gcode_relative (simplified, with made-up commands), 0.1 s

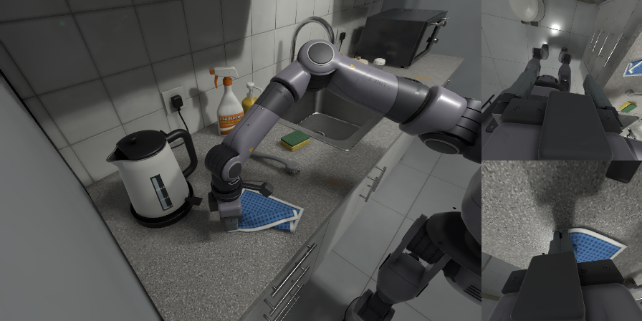R 409 -538 16, 0 0 -100, -59 -81 0, 4. L 335 -65 268, 0 0 -100, 0 -100 0, 94. Camera 614 -258 517, -51 -57 -64, -72 69 -5

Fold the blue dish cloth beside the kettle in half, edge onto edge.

T1 G91 G1 X-3.1 Y-3.8 Z8.7 A0.0 B0.1 C-2.2 S3.8
